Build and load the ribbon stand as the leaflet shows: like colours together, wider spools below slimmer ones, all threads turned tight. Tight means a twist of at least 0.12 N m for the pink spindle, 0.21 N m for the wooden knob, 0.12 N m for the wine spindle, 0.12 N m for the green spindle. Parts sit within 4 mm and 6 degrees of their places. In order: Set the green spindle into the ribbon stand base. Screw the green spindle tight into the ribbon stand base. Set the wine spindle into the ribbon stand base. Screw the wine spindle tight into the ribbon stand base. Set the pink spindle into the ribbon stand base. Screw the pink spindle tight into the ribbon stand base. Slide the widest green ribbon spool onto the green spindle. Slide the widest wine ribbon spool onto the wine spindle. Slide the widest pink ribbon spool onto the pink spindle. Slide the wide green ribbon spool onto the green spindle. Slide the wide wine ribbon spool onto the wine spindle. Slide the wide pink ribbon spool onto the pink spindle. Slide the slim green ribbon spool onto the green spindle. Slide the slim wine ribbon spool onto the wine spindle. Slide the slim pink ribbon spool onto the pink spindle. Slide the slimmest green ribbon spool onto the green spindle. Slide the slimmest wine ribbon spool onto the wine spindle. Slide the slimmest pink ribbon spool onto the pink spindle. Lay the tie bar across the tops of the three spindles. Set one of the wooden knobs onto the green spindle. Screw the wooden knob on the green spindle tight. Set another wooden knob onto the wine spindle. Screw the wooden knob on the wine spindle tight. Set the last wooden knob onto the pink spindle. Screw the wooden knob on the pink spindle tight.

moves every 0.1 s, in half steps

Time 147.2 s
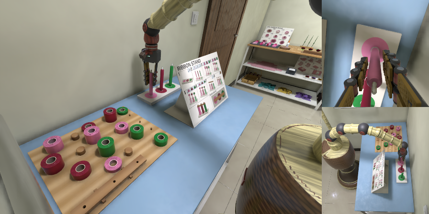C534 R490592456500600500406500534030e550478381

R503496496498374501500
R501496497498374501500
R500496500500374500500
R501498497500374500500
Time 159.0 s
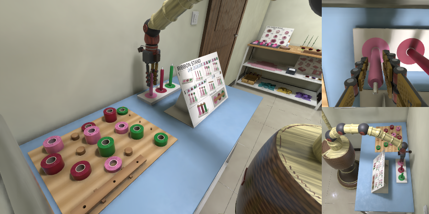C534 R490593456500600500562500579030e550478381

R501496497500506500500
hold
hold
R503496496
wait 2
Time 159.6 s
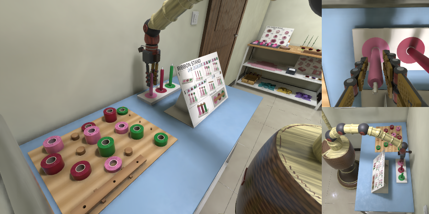C534 R490593456500600500562501578030e550478381

hold
R501496497502450499500
R501496497502400499500
R500496496500376500500
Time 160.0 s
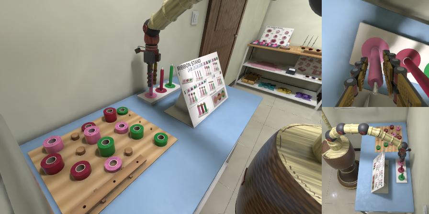C534 R490593456500600500523500597030e550478381

R501496497500374500500
R501496497500374500500
R501496497500374500500
R501496497500374500500
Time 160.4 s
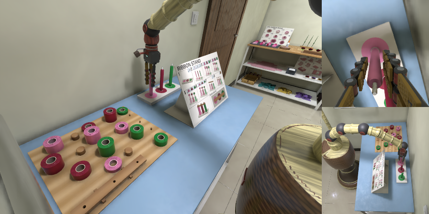C534 R490593456500600500439500579030e550478381

R503496496500372500500
R503496496500372500500
R501494497500374500500
R501494497500374500500
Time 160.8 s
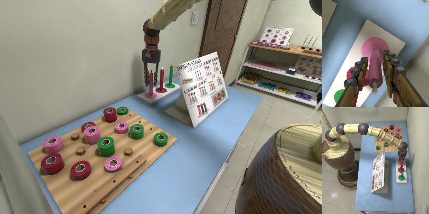C534 R490593456500600500400500501030e550478381

R501496497500374500500
R501498497500374500500
R501496497500374500500
R501496497500374500500
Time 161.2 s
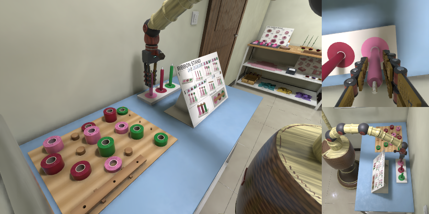C534 R490593456500600500436500423030e550478381

R501496497500374500500
R501496497500374500500
R501496497500374500500
R503496496500374500500
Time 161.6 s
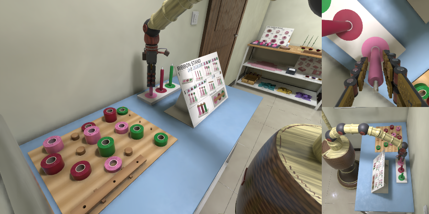C534 R490593456500600500520500402030e550478381

R503496496500374500500
R501496497500374500500
R501496497500374500500
R501496497500372500500
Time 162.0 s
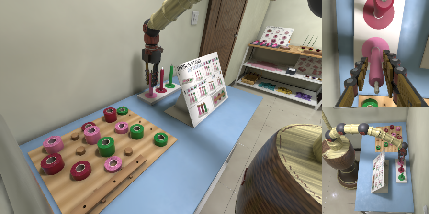C534 R490593456500600500589500454030e550479381

R503496496500372500482
R503496496500374500500
R500496496501382502500
R500496496501424502500
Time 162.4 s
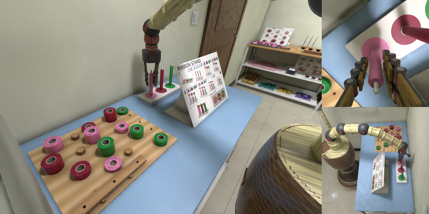C534 R490593456500600500593500537030e550478381

R501496497500470500500
hold
R501496497500500500500
R501496497
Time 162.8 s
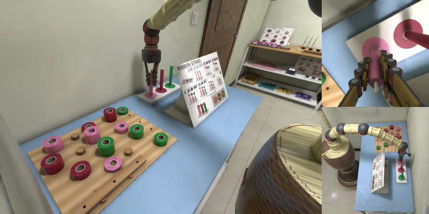C534 R490593456500600500591500542019e550478381

hold
hold
R501496497500550500490
R501496497500600500500
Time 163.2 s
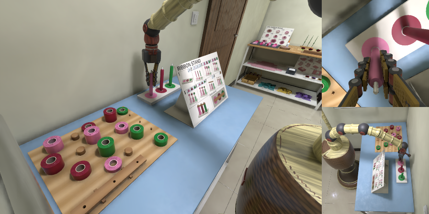C534 R490593456500600500598500521019e550478381

R501496497500624500500
R501496497500626500500
R501496497500626500500
R501496497500626500500
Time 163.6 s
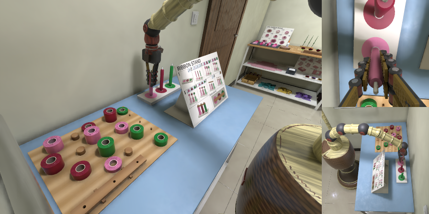C534 R490593456500600500578500437018e550478381

R501496497500626500500
R500496496500626500500
R500496496500626500500
R500496496500628500500
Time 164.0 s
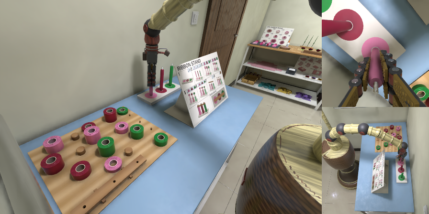C534 R490593456500600500500500400018e550478381

R500496496500628500500
R501496497500626500500
R501496497500626500500
R501496497500626500500
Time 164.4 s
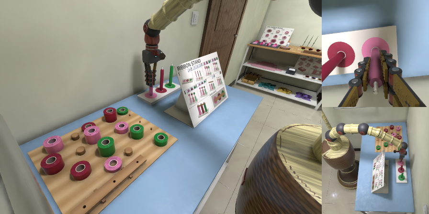C534 R490593456500600500422500438018e550478381

R498496496500626500500
R498496496500626500500
R498496496500626500500
R499496498500628500500
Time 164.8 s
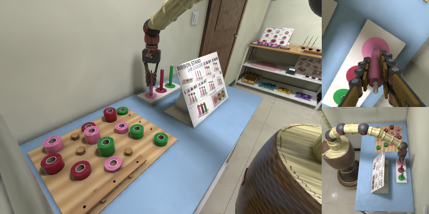C534 R490593456500600500402500522018e550478381

R499496498500628500500
R499496498500626500500
R499496498500626500500
R499496498500626500500
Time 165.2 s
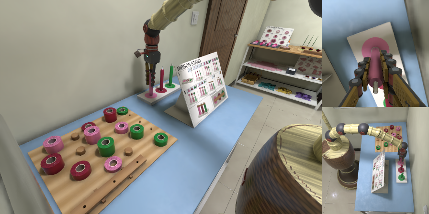C534 R490593456500600500456500590018e550478381

R499496498500626500500
R499496498500626500511
R499496498500628500500
R499496498500620500500
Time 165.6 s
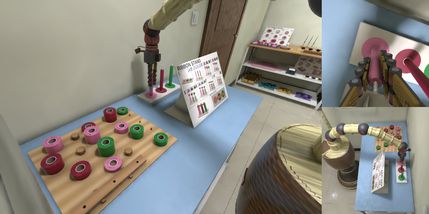C534 R490593456500600500543500590020e550478381

R501496497500576500500
R503498496500530500500
R503496496
hold
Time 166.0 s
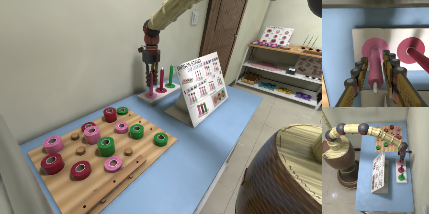C534 R490593456500600500562500578030e550478381

hold
hold
R501496497500450500500
R501496497500402500500
R501496497500376500500
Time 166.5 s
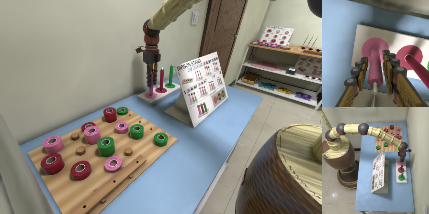C534 R490593456500600500534500594030e550478381

R503496496500374500500
R503496496500372500500
R501496497500374500500
R501496497500374500500
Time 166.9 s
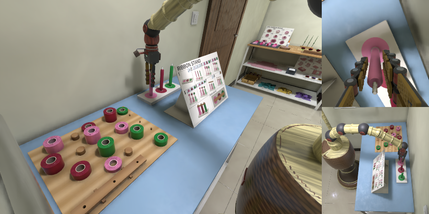C534 R490593456500600500448500585030e550478381

R501496497500374500500
R501496497500374500500
R501496497500374500500
R501496497500374500500
